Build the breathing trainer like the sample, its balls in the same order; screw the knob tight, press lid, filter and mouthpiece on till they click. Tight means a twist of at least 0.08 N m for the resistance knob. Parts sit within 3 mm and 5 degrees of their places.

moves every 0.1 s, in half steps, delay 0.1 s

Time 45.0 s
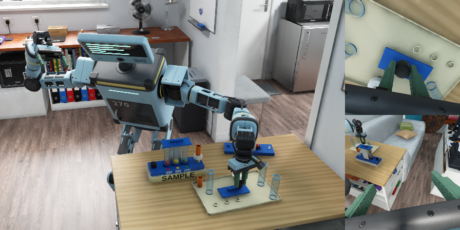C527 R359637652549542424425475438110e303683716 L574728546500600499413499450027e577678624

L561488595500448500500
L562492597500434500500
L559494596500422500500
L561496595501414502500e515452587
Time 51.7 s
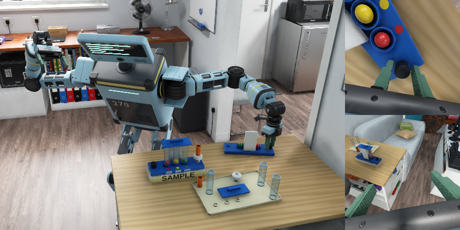C527 R359637652549542424425475438110e303683716 L625736629501600500574500568035e585666693

L500500500500492500500
L500498500500454500500e500500500
L500496500500414500500
L500496500499394498500e500496500
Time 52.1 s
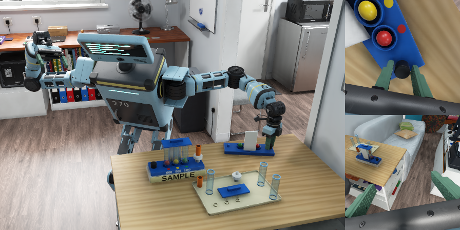C527 R359637652549542424425475438110e303683716 L625736629500600500563500578035e585666693

L500500500499390498500
L500500500500390500500e500498500
L500500500500390500500
L500500500499390498500
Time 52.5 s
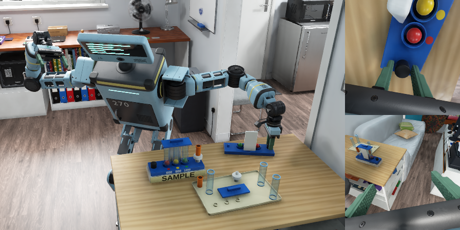C527 R359637652549542424425475438110e304683716 L625735629500600500478500598035e585664692

L500500500499390498500e498492501
L500500500498390499500
L500500500498390501500e499492498
L500500500500392500500
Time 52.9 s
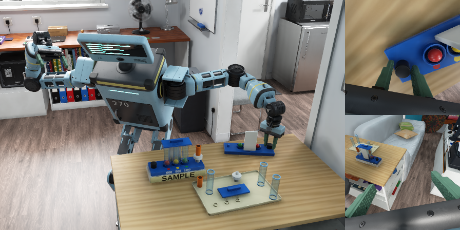C527 R359638652549542424425475438110e303683716 L626736629501600499418501558035e585662692

L500500500500392500500e499494498
L500500500499390498500
L500500500499390498500e499492498
L500500500500390500500
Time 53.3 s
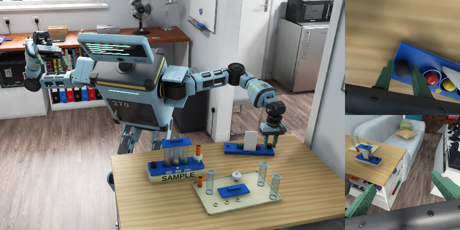C527 R359637652549542424425475438110e303683716 L626736629501600499402501480035e585660691

L500500500500390500500e499488496
L500500500500390500500
L500500500500390500500e499488496
L500500500499390498500
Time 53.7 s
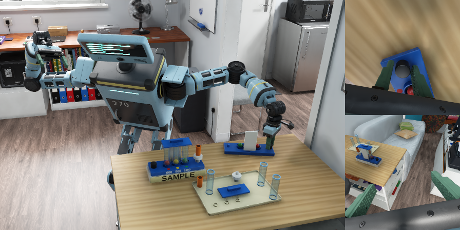C527 R359637652549542424425475438110e303683716 L626735629500600500458500409035e585657690

L500502500499390498500e498486494
L498500501500390500500
L500500500500390500500e498488494
L500500500500392500500
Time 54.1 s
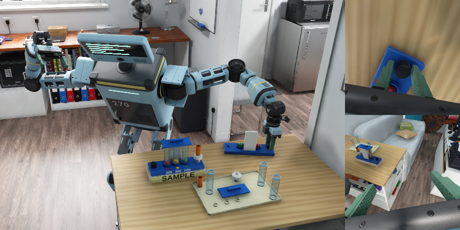C527 R359637652549542424425475438110e303683716 L625736629500600499529499404035e585654689

L500500500500390500500e498484492
L500500500499390498500
L500500500499390498500e497482490
L500500500500390500500
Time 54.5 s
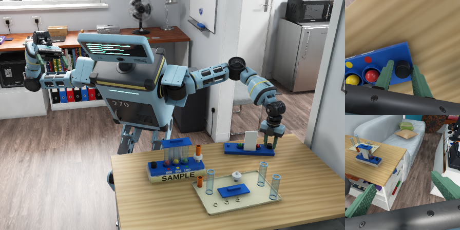C527 R359637652549542424425475438110e303683716 L625736629501600499590499456035e584651687

L500500500500398500495e499484488
L500500500500436500500
hold
L500500500500496500500
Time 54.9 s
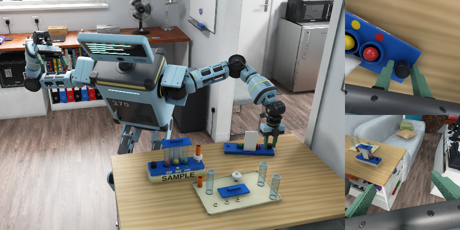C527 R359637652549542424425475438110e304683716 L625736629501600500597500523035e584647685

hold
L500500500500500500495
hold
L500500500500500500496
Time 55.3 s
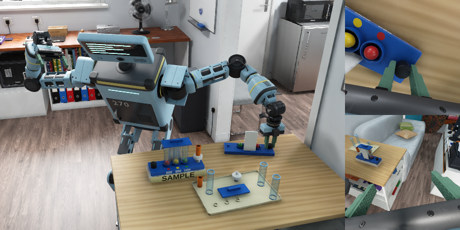C527 R359637652549542424425475438110e304683716 L625736629501600500597500525028e584647685

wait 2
L500500500500508500500
L500502500500544500500
L500502500500582500500e503520512
L500504500500600500500
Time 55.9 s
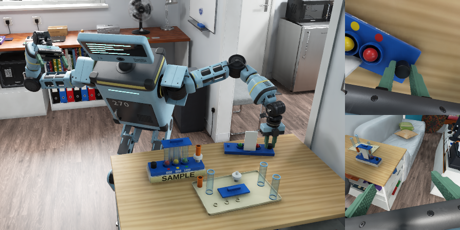C527 R359637652549542424425475438110e303683716 L625736629501600500600499502027e584649686

L500504500501604502500
L500504500501604502500e503520510
L500504500501604502500
L498504501501606502500e503520510
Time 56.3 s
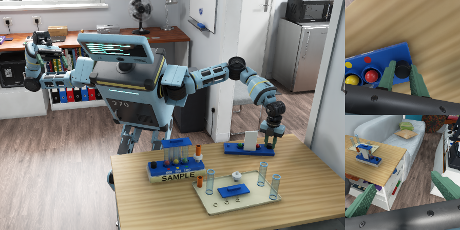C527 R359637652549542424425475438110e303683716 L626736629501600499573499432027e585653688

L498504501500604500500
L498504501501604502500e502518508
L498504501502604501500
L498504501501604502500e502516506
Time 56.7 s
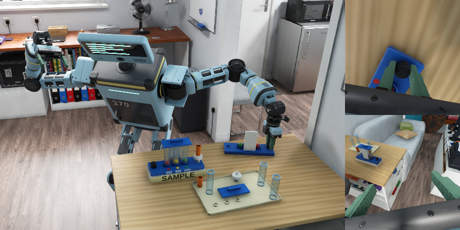C527 R359637652549542424425475438110e304683716 L626736629501600499503499400027e585656690

L498504501501604502500
L498504501502604499500e501514504
L498504501502604499500
L498504501501604502500e501516504
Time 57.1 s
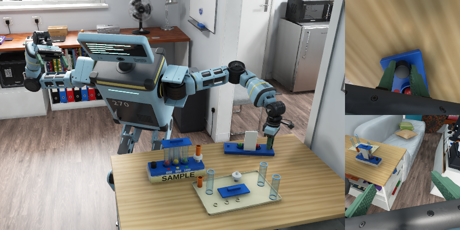C527 R359638652549542424425475438110e304683716 L626736629501600499440500420027e585658691

L499504502501604502500
L501504502502604501500e501514504
L501504502502604501500
L501504502501604502500e501510502
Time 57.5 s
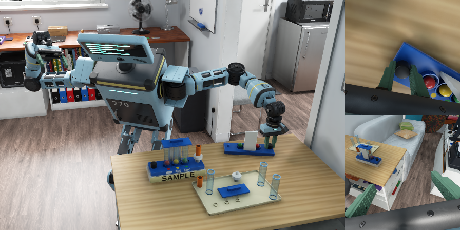C527 R359637652549542424425475438110e303683716 L625736629501600499401501486027e585661691

L501504502501604502500
L501502502500604500500e501514504
L501502502500604500500
L501502502502604501500e501512502
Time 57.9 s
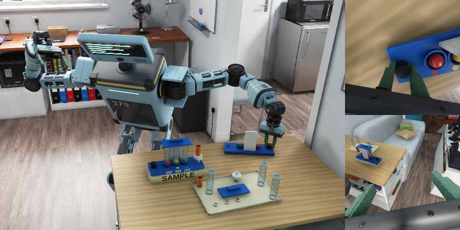C527 R359637652549542424425475438110e303683716 L625736629501600499426501567027e585663693

L502502501502604499500
L502502499500604500500
L502502499502604499500e500506500
L502502499502604499500
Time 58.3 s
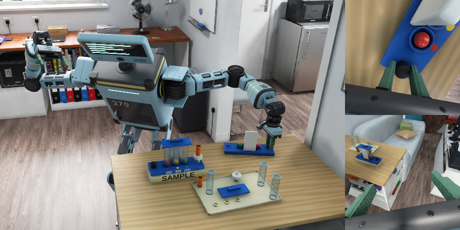C527 R359637652549542424425475438110e304683716 L625736629501600499485501599027e585664693

L502502499501604502500e500508500
L502502499501604502500
L502502499500598500500e501510502
L502502499500560500500
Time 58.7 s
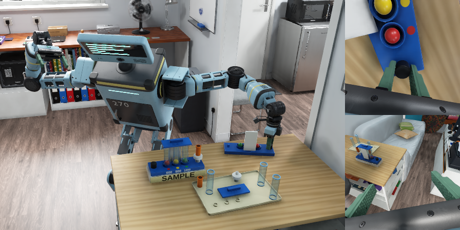C527 R359637652549542424425475438110e303683716 L625736629500600500559500580027e585666693

L499502498500522500500
hold
hold
L500502500500500500510
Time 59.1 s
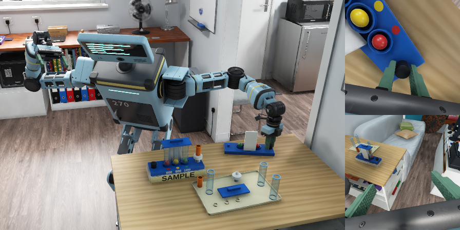C527 R359637652549542424425475438110e303683716 L625736629500600500579500561027e585667693

L500502500500500500508
L500502500500492500500
L500498500500454500500
L499496498499416498500e500496500
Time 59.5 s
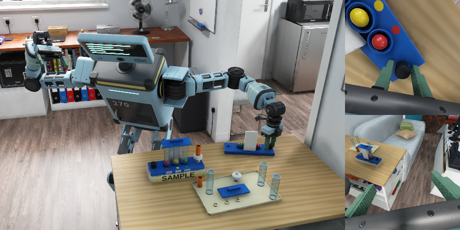C527 R359637652549542424425475438110e303683716 L625737629500600500575500566035e585666693

L499496498499400498500
L500498500500396500500
L500500500500396500500e499494498
L500500500500396500500
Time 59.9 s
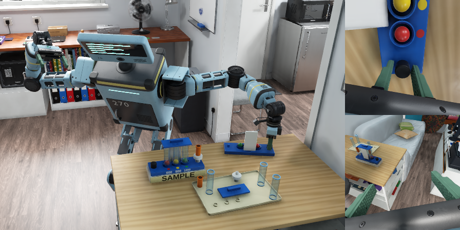C527 R359637652549542424425475438110e303683716 L625736629501600500520500598035e585665693

L500500500499398498500e500496500
L500500500499398498500
L500502500498396501500e500496500
L500500500498396501500
